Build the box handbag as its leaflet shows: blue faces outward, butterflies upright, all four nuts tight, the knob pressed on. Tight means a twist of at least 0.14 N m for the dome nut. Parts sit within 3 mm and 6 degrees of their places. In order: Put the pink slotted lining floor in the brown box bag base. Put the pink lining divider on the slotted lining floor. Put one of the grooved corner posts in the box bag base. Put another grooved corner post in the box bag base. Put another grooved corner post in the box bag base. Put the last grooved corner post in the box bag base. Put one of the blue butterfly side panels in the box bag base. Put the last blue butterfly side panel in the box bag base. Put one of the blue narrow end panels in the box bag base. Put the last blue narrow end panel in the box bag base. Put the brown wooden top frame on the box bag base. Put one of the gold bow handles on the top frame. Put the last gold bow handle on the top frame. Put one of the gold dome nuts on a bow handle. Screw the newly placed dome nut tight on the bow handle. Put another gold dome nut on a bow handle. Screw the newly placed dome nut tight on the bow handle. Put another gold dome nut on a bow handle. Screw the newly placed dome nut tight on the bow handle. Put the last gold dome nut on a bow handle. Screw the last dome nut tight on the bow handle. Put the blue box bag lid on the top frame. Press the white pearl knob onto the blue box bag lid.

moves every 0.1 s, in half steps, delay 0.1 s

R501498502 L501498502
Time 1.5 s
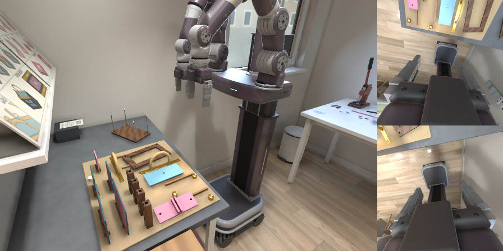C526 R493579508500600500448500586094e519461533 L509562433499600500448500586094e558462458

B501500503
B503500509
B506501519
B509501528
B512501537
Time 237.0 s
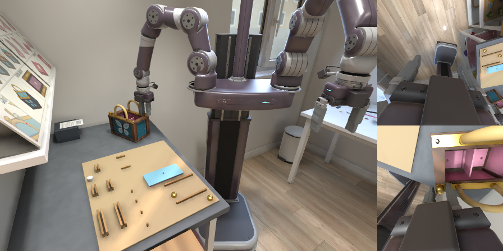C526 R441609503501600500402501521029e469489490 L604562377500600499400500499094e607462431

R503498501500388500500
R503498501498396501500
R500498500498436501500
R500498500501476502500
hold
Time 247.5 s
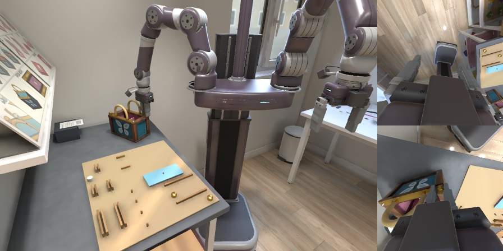C526 R442610503500600499579499439020e468489491 L604562377500600499400500499094e607462431

hold
R502498499500498500490
hold
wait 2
R502498499500504500500
R502498499500524500500
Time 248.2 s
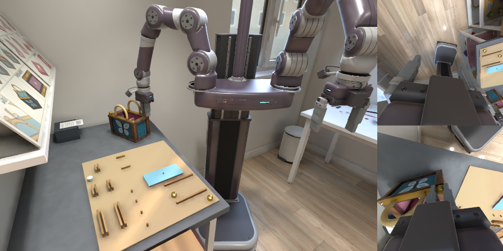C526 R442610503500600499579499439019e468489491 L604562377500600499400500499094e607462431

R502498499500546500500
R502498499500558500500
R502498499500560500500
R502498499500560500500
R503498501500556500500
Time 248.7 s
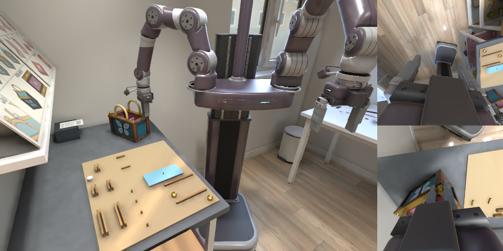C526 R442610503500600499546499411019e468489491 L604562377500600499400500499094e607462431

R503498501500536500500
hold
hold
R502498499500502500510
hold
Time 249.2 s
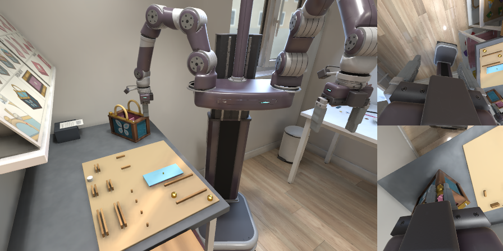C526 R442610503500600499526499403020e468489491 L604562377500600499400500499094e607462431

hold
hold
R501494502
R503470501
R503444498500498500500
R505434487500492500500
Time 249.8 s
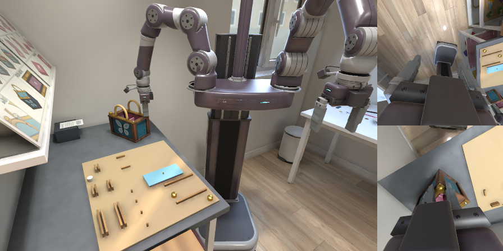C526 R442606503500600499526499403029e471484489 L604562377500600499400500499094e607462431

R506440474500486500500
R509460457500478500500
R510482444500470500500
R510498440499468498500
R511508434499466498500
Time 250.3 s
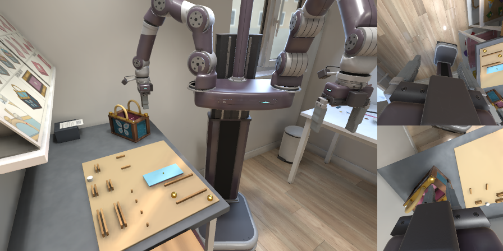C526 R443596493500600500543500410029e476477481 L604562377500600499400500499094e607462431

R518518413500452500500
R525522388500438500500
R531524375497432499500
R535526374497430499500
R540526374497428499500
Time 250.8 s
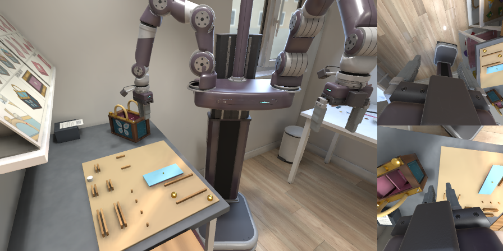C526 R449601466501600501582500442029e474479464 L604562377500600499400500499094e607462431

R543526376497428499503
R547526378497430499500
R552526377497430499500
R555526378497428499500e530526416 Le499500498
R558526380496428498500
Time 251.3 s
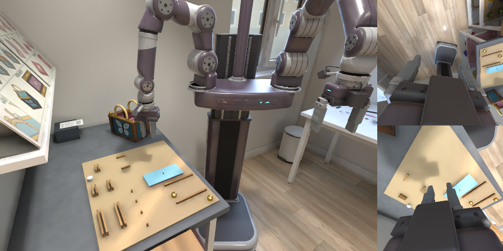C526 R461608434500600502600500504032e479484441 L604562377500600499400500499094e607462431

R564524384496430498500
R566524387496432498503
R563522397496436498500
R559522409497442499500
R556522416497446499500
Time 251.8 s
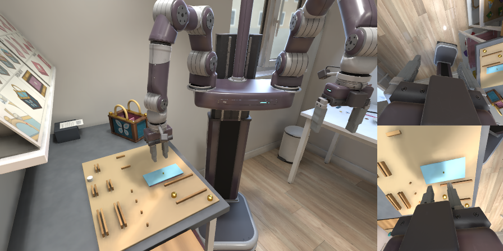C526 R476615405500600502579499561035e489492422 L604562377500600499400500499094e607462431

R554528419496450498500
R545542435498458497500
R535556452499468498503
R521560471497482499500
R511552488497492499500
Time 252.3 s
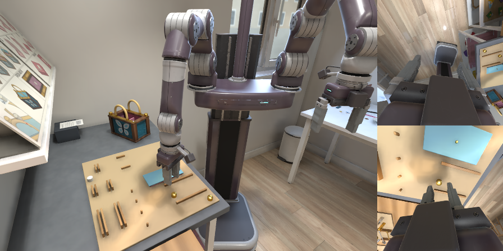C526 R488626388500600502551499586038e496504410 L604562377500600499400500499094e607462431

R503530498497496499500
R501510502
hold
hold
hold
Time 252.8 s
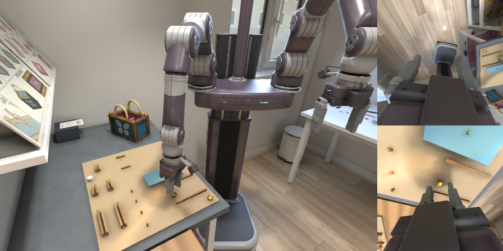C526 R488632387500600501549499587038e495508408 L604562377500600499400500499094e607462431

hold
hold
hold
R499498503
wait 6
R501518502
R501536502
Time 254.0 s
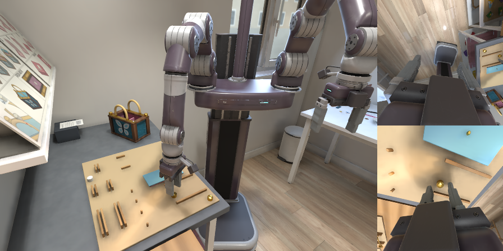C526 R488633387500600501549499587038e495509408 L604562377500600499400500499094e607462431

R501536502
R500524500
R500510500
hold
R501498502
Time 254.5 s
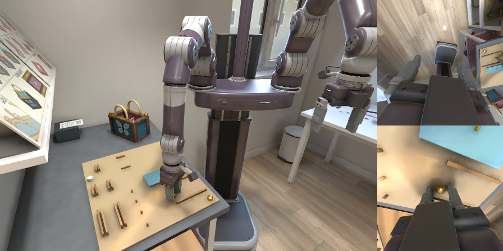C526 R488639387500600501549499587038e495515406 L604562377500600499400500499094e607462431

R501498502500500500461
hold
R501498502
hold
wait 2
R501470502
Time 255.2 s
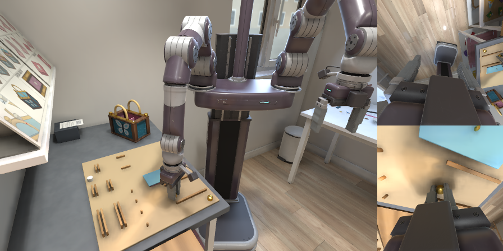C526 R488639387500600501549499587019e495515406 L604562377500600499400500499094e607462431

R498440504500498500500
R493422515500488500500
R484418530500474500500
R470430552500456500500
R459446571502440499500
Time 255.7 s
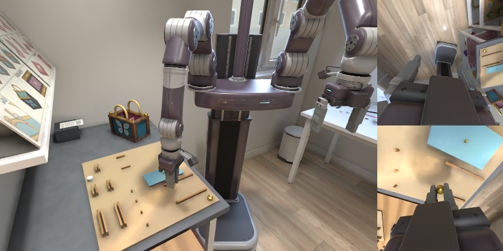C526 R486623391500600499536501593019e493498415 L604562377500600500400500499094e607462431

R447460589502424499500
R440464599503414501500
R437466603501410502500e462466575
R438466608501408502500e465470580
R438466608503408501500e468472577
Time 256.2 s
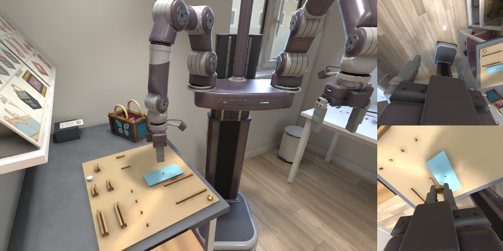C526 R471612414501600499464501593019e483487434 L604563377500600500400500499094e607462431

R438466608504408502500
R440468607504408502500
R439468605501408502500
R437466606501408502500
R438466608504408502500
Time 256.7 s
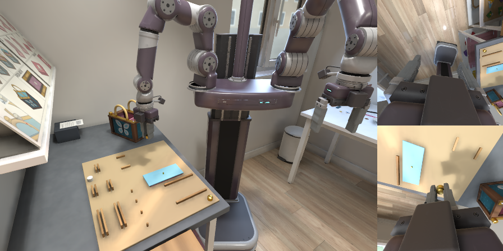C526 R454604441501600499406502535019e476480454 L604562377500600500400500499094e607462431

R438466608504406502500
R439466605503408501500
R440468604503410501500
R441470601501412502500
R451484587501424502500
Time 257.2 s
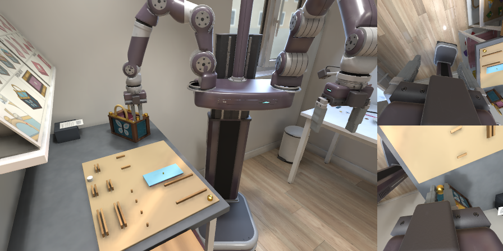C526 R438596469501600499412500453019e472478470 L604562377500600500400500499094e607462431

R461502570503440501500
R473528550503458501500
R481546532501472502500
R490548517501486502500
R497538507
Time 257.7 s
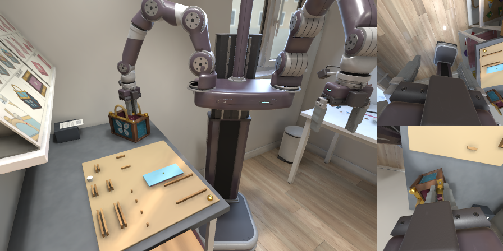C526 R429601483501600500439500421019e464485477 L604562377500600499400500499094e607462431

R503522501
hold
R503498501
hold
hold
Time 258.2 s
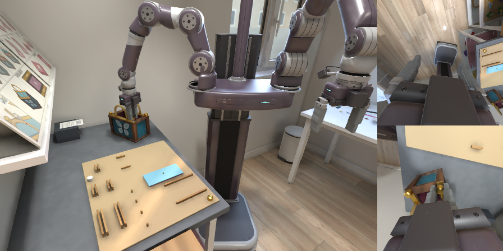C526 R429606483501600500440500420019e463487477 L604562377500600499400500499094e607462431

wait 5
R503498501
hold
hold
R503500501498498501500
R504504499
R504506499
R503506501
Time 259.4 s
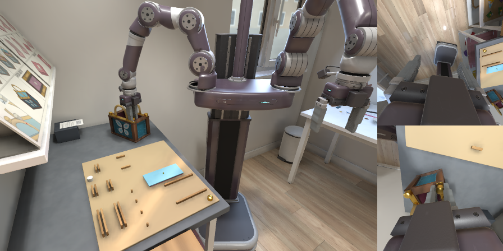C526 R430607483500600499440500420019e463488477 L604562377500600499400500499094e607462431

R501506502
R501508502e501512502 Le502500499
R503508501
R503506501
R503504501
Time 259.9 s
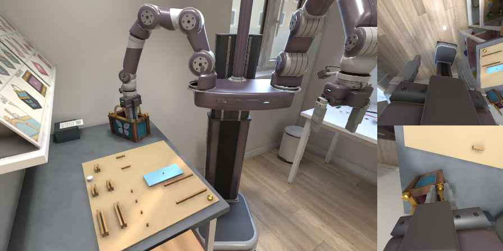C526 R429609483500600499440500420019e462490477 L604562377500600499400500499094e607462431

R503498501
hold
hold
hold
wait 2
R503498501499546498508
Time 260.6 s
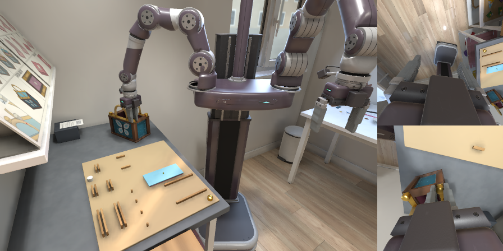C526 R429609483500600499440500420019e462490477 L604562377500600499400500499094e607462431

R503498501499592498500
R503498501500610500500
R503498501500612500500
R503498501499612498500
R503498501499612498500
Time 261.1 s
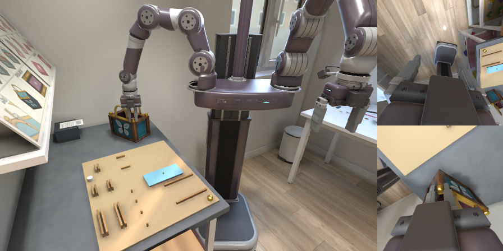C526 R429609483500600499400500502020e462490478 L604562377500600499400500499094e607462431

R501498502502614499500
R501498502502614499500
R503498501500614500500
R502498499500612500500
R503498501499612498500
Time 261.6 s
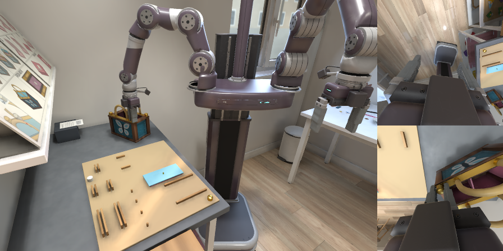C526 R429609483500600500452500588020e462490477 L604562377500600499400500499094e607462431

R501498502499612498500
R501498502500614500500
R501498502500614500500
R501498502500612500500
R501498502500612500500
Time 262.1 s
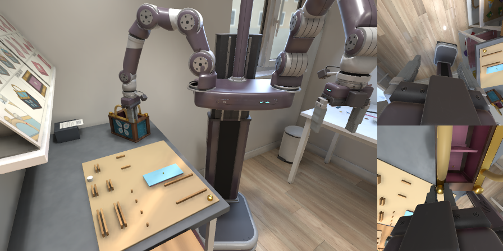C526 R429609483501600499552500586020e461490478 L604562377500600499400500499094e607462431

R501498502500614500500
R503498501502612499500
R503498501502612499500
R503498501500614500500
R503498501501614502500
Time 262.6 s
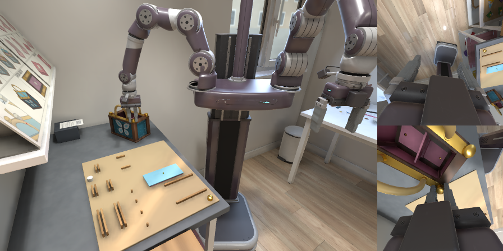C526 R429609483501600500600499498020e461490477 L604562377500600499400500499094e607462431

R503498501500614500500
R503498501500614500500
R503498501500612500500
R503498501502612499500e506504498 Le502500499
R503498501502598499510
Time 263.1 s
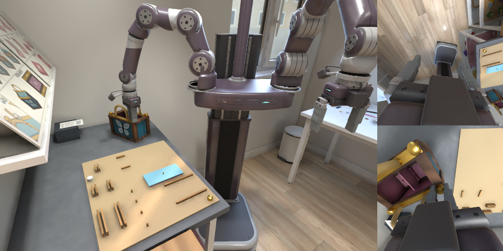C526 R430609483501600500548499412020e461490477 L604562377500600499400500499094e607462431

R501498502500520500509
R501498502500438500500
R500498500501396502500
R502498499498388501500
R503498501498388501500
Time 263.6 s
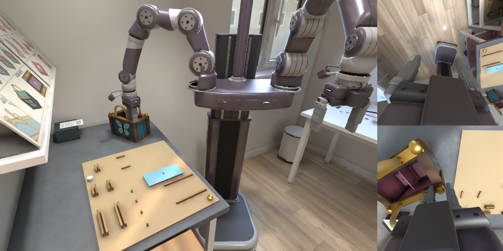C526 R429609483501600500581499442029e461490477 L604562377500600499400500499094e607462431

R503498501500388500500
R503498501500386500500
R503498501500386500500
R501498502500388500500
R501498502500388500500
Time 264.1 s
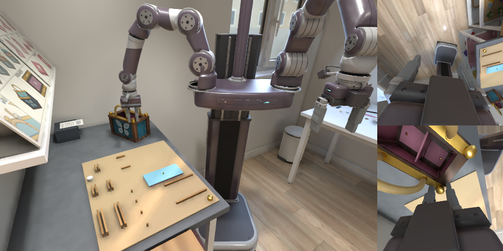C526 R429609483500600500591500541029e461490477 L604562377500600499400500499094e607462431

R503498501498388501500
R503498501498388501500
R500498500500388500500
R500498500500388500500
R503498501500388500500
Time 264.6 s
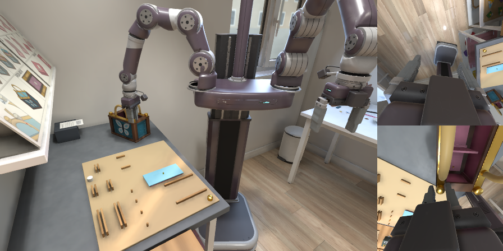C526 R429609483500600499510501599029e461490477 L604562377500600499400500499094e607462431

R503500501500388500500
R503500501500388500500
R503498501500386500500
R503498501498386501500
R503498501498388501500e507504500 Le499500498
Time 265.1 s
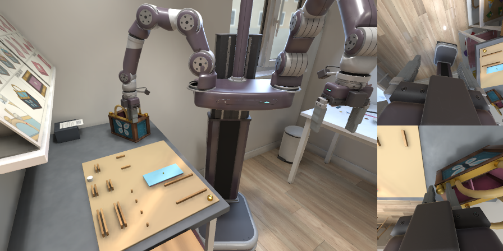C526 R429609483501600499419501558029e461490478 L604562377500600499400500499094e607462431

R503498501500388500500
R503496501501388502500
R501498502499388503500
R501498502500388500500
R501498502500388500500
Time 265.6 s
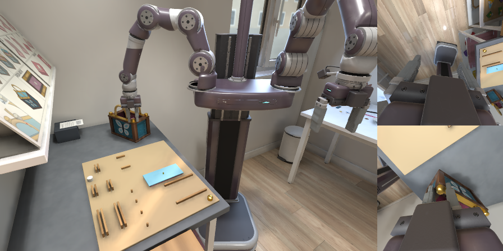C526 R430609483501600499408501460029e462490477 L604562377500600499400500499094e607462431

R502498499500396500500
R503498501498434501500
R503498501498476501500
hold
hold
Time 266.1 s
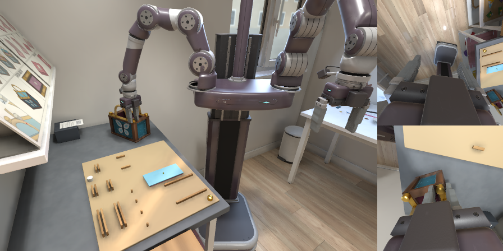C526 R430609483501600499439500420029e461490478 L604562377500600499400500499094e607462431

R501498502502546499489
R501498502502592499500
R503498501502612499500
R502498499502614499497
R502498499502612499500
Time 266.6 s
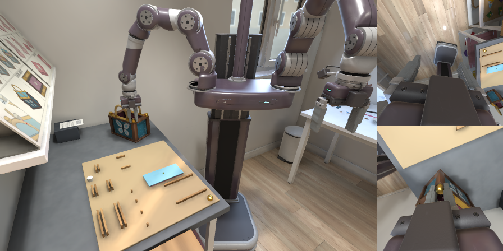C526 R429609483502600499401501483020e461490477 L604562377500600499400500499094e607462431

R502498499500612500500
R502498499500614500500
R503498501502608499500
R503498501502582499500
R502498499500552500500
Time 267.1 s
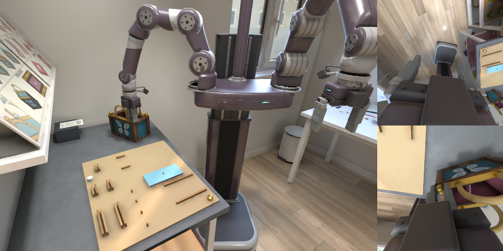C526 R430609483501600499429501571020e461490477 L604562377500600499400500499094e607462431

R502498499500540500500
R503498501500538500500
R503498501500536500500
R503498501500542500500
R503498501500568500500
